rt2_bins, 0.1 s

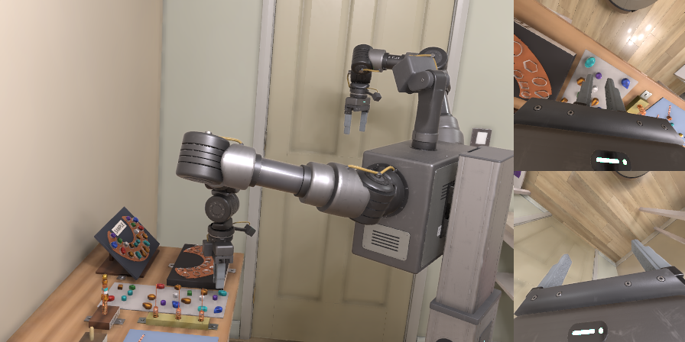R 479 -444 384, 0 0 -100, 0 100 0, 110. L 417 352 53, -1 0 -100, -81 59 0, 23. Base. Camera -429 1326 670, 59 -77 -23, -78 -62 7

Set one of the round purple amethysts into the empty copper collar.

0 128 128 128 128 128 128 0 129 129 127 128 128 128 201 128 128 128
